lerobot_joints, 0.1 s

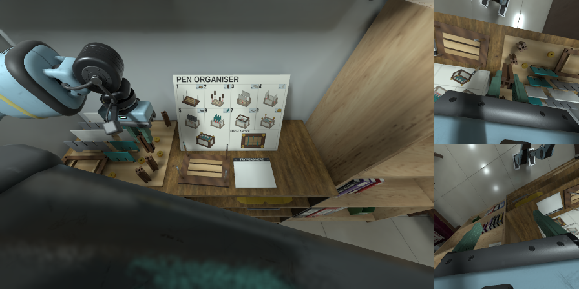R joints 18 120 29 130 -50 90 -132, 290 -321 359, 0 0 -100, 0 100 0, 110. L joints 102 70 -77 130 -87 97 -108, 359 305 192, -1 0 -100, -20 98 1, 22. Torso joints 471. Base. Head 15 53. Camera 141 19 542, 58 15 -80, 26 -97 0
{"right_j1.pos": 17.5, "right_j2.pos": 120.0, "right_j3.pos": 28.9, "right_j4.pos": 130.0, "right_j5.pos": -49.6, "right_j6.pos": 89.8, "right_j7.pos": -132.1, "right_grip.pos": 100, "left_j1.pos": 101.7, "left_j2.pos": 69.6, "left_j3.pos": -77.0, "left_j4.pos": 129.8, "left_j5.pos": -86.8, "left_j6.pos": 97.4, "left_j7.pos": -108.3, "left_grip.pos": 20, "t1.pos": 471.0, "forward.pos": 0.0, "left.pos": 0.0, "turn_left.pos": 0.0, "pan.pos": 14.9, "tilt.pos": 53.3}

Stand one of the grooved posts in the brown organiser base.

{"right_j1.pos": 17.1, "right_j2.pos": 119.9, "right_j3.pos": 28.7, "right_j4.pos": 130.1, "right_j5.pos": -49.9, "right_j6.pos": 89.5, "right_j7.pos": -132.1, "right_grip.pos": 100, "left_j1.pos": 103.6, "left_j2.pos": 62.1, "left_j3.pos": -78.9, "left_j4.pos": 132.8, "left_j5.pos": -85.6, "left_j6.pos": 97.2, "left_j7.pos": -98.2, "left_grip.pos": 0, "t1.pos": 472.5, "forward.pos": 0.0, "left.pos": 0.1, "turn_left.pos": 0.0, "pan.pos": 14.8, "tilt.pos": 53.3}
